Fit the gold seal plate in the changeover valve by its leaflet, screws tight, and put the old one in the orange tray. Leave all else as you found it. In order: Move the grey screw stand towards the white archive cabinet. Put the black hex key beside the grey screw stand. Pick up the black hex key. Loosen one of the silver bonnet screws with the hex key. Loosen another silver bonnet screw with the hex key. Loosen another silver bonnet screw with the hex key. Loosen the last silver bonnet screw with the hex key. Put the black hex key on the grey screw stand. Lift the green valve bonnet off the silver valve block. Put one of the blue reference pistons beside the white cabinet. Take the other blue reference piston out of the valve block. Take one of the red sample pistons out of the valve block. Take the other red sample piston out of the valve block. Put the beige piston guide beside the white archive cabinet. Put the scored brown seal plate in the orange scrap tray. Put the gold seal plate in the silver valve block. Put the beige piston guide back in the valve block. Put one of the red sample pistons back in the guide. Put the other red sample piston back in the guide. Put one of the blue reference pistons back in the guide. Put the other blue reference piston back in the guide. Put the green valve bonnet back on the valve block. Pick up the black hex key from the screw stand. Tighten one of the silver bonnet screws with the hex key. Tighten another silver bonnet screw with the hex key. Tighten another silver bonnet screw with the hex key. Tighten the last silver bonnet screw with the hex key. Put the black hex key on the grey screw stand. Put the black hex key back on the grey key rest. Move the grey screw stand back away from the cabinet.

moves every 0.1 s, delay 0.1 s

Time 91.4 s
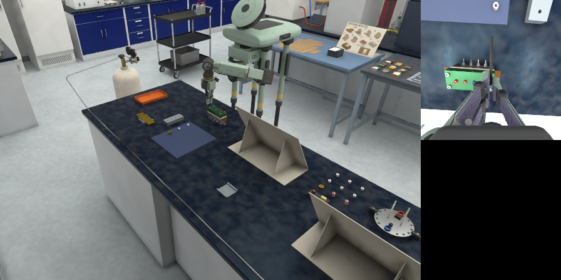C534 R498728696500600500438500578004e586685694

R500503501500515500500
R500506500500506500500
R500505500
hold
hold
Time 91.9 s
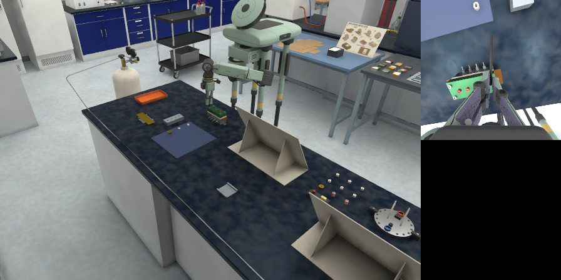C534 R498730697500600500455500589004e586687693

R500500499500486500500
R501500498500471500500
R502500498500457501500
R503499498499447501500e508475514
R503499498499444500500e506478512
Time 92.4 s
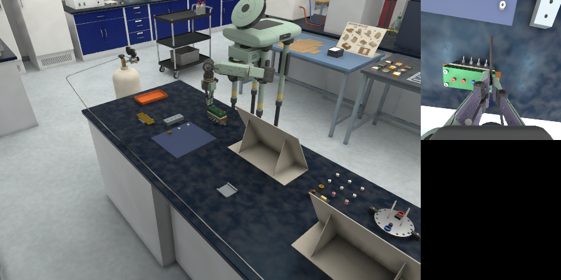C534 R498730696500600500419500558004e587683696

R503499499500442500500e504489507
R503500500500442500500e503499502
R503500501500442500500e503501501
R503500501500441500500e503502501
R503500502500442500500e503502501
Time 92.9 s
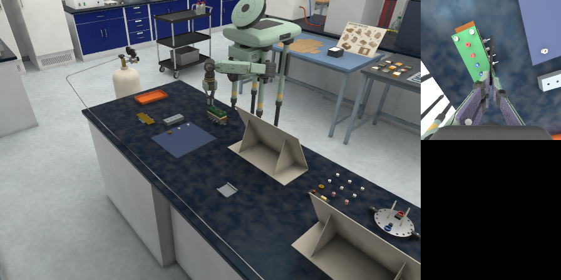C534 R500730696500600500409500458004e590677699

R502500503500441500500e503497503
R501500503500443500500e502500501
R500500504500442500500e502501500
R500499504500441501500e501500501
R499499504500441501500e501501500
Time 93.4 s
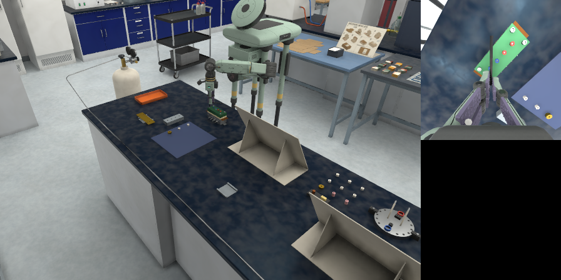C534 R501730698501600500493500400004e591677700

R498499503500442501500e499500500
R497499503500442500500e497499499
R496499502500441500500e497502497
R496500502500442501500e497499499
R495500501499443501500e498499499
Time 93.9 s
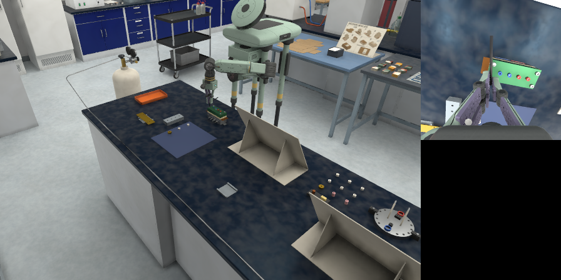C534 R500729700501600500584500446004e590677699

R495500500499441500500e497502497
R495499499500442500500e496502497
R496499498500443501500e497501498
R496500497499441501500e498502498
R497500497499441500500e498496501
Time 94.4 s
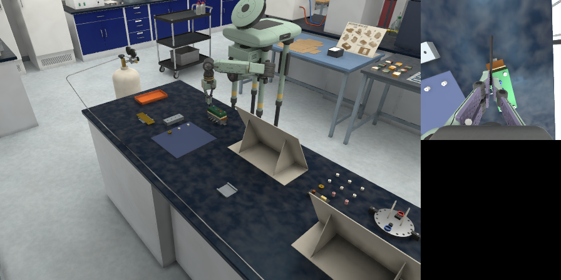C534 R498729699500600500588500547004e588677698

R497500497500443500500e498488505
R498500497500455500500e499495502
R499500498500470500500e500503498
R500500499500485500500
hold
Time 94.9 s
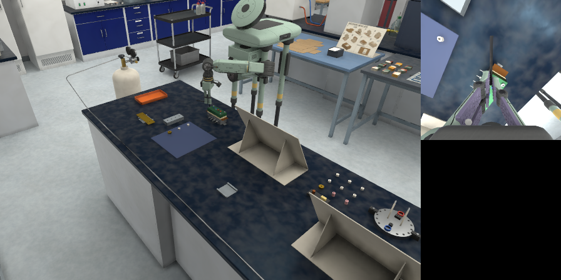C534 R497729698500600500528499596004e587676699

hold
hold
R500496500
R500493500500504500500
R500494501500524500500
R501497502500546500500
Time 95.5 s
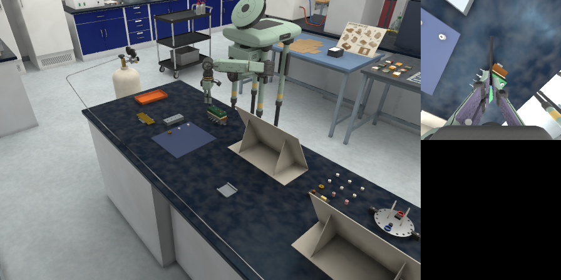C534 R497728698500600500529500596004e587675699

R503499502500557500500e497531486
R504499502500558500500e500521492
R506499500500559500500e504509499
R509499498500558500500e509500504
R512500495500558500500e510511501
